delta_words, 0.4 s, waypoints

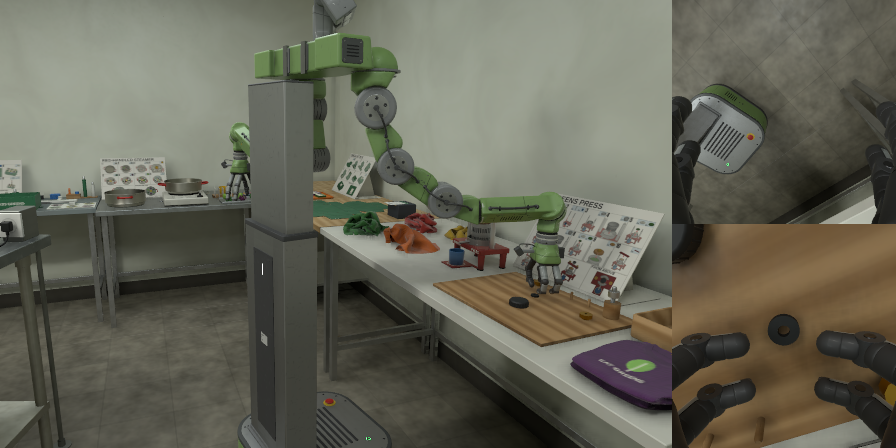R 616 503 1384, 0 100 0, 0 0 100, 41, tips 19 -29 130, 18 29 130, -18 29 131, -18 -28 131. L -392 329 2039, 0 100 0, 36 0 93, 126, tips 18 74 147, 18 -74 147, -18 -74 147, -18 74 147. Base. Camera 530, 0 22 98, 100 -1 0

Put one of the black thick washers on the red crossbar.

R down 19 close 11t500506500i500494500m500493500r500507500 L right 0 B500500500
